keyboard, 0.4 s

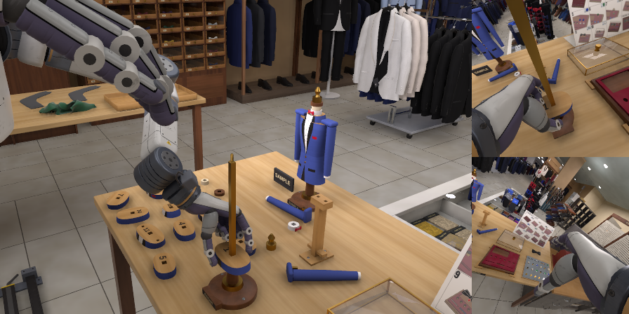R -105 92 237, 31 94 12, 88 -34 33, 96, tips 15 -12 123, 21 106 124, 4 106 125, -13 107 122, -28 104 102. L -9 512 682, 21 90 -37, -86 0 -51, 44, tips 15 -6 124, 15 -87 126, 7 -44 70, -10 -41 62, -22 -40 55. Camera 1458, 0 40 92, 100 0 0

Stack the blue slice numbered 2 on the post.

L> a21 r49 w35 x9 thumb 0 -5 0 index 0 3 0 middle 0 0 2 ring 0 2 3 little 1 0 3
